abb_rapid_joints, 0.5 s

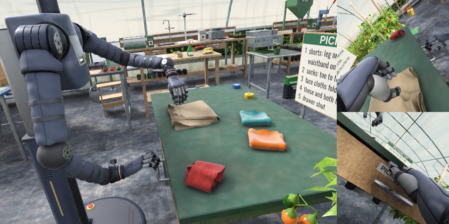R joints -3 23 -71 65 -103 -78 140, 359 -140 713, 84 1 -55, 54 1 84, 0, tips 65 96 80, 23 80 105, 5 84 111, -13 79 106, -29 73 103. L joints 49 43 -65 93 97 -50 -51, 512 93 930, 4 -21 -98, -17 96 -21, 27, tips 15 -26 124, 21 -67 125, 4 -68 125, -13 -68 122, -28 -70 109. Torso joints 785. Base. Camera 355 -960 1317, 10 92 -38, 99 -14 -9
T_ROB_R: MoveAbsJ [-2.5,23.0,-71.3,64.9,-103.0,-77.7,140.3], vmax, fine, tool0;
T_ROB_R: g_MoveTo 0.0;
T_ROB_R: Set_thumb [64.5,95.6,80.0];
T_ROB_R: Set_index [22.9,80.2,104.8];
T_ROB_R: Set_middle [4.8,83.9,111.0];
T_ROB_R: Set_ring [-13.0,78.5,106.2];
T_ROB_R: Set_little [-29.1,72.9,103.2];
T_ROB_L: MoveAbsJ [49.0,43.2,-64.6,92.8,97.1,-49.7,-50.6], vmax, fine, tool0;
T_ROB_L: g_MoveTo 26.5;
T_ROB_L: Set_thumb [15.4,-26.0,124.4];
T_ROB_L: Set_index [20.8,-67.3,125.2];
T_ROB_L: Set_middle [3.8,-67.8,125.3];
T_ROB_L: Set_ring [-12.8,-67.8,122.0];
T_ROB_L: Set_little [-27.9,-69.7,108.9];
Set_torso [785.3];
Set_base [0.0,0.0,0.0];

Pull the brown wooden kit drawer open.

T_ROB_R: MoveAbsJ [-0.6,21.3,-71.1,61.0,-102.8,-76.7,142.3], vmax, fine, tool0;
T_ROB_R: Set_thumb [64.6,96.1,79.9];
T_ROB_R: Set_index [22.6,80.4,104.6];
T_ROB_R: Set_middle [4.8,83.6,110.8];
T_ROB_R: Set_ring [-13.0,78.6,106.2];
T_ROB_R: Set_little [-29.9,80.6,105.9];
T_ROB_L: g_MoveTo 26.3;
T_ROB_L: Set_thumb [15.3,-26.1,124.4];
T_ROB_L: Set_index [20.9,-68.1,125.3];
T_ROB_L: Set_middle [3.7,-68.1,125.6];
T_ROB_L: Set_ring [-12.8,-67.9,121.9];
